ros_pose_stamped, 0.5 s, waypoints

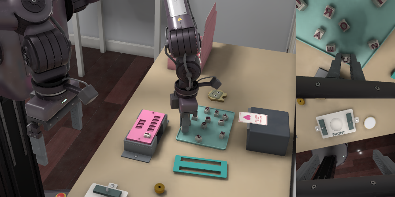R 363 -255 251, 0 0 -100, 0 -100 0, 110. L 481 168 23, 0 0 -100, 53 -85 0, 17. Base. Camera 796 -746 795, -35 74 -57, 90 43 0
right_pose: {position: {x: 0.3635, y: -0.2550, z: 0.2512}, orientation: {x: -1.000, y: 0.000, z: 0.001, w: 0.000}}
right_gripper: {position: 0.1100}
left_pose: {position: {x: 0.4814, y: 0.1683, z: 0.0234}, orientation: {x: -0.961, y: -0.275, z: 0.000, w: 0.002}}
left_gripper: {position: 0.0166}
base: {forward: 0.0000, left: 0.0000, turn_left: 0.000}

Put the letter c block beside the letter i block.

right_pose: {position: {x: 0.3634, y: -0.2546, z: 0.2513}, orientation: {x: -1.000, y: 0.000, z: 0.001, w: 0.000}}
left_pose: {position: {x: 0.4628, y: 0.1467, z: 0.0854}, orientation: {x: -0.888, y: -0.460, z: -0.001, w: 0.000}}
left_gripper: {position: 0.0000}
base: {forward: 0.0000, left: -0.0001, turn_left: 0.000}
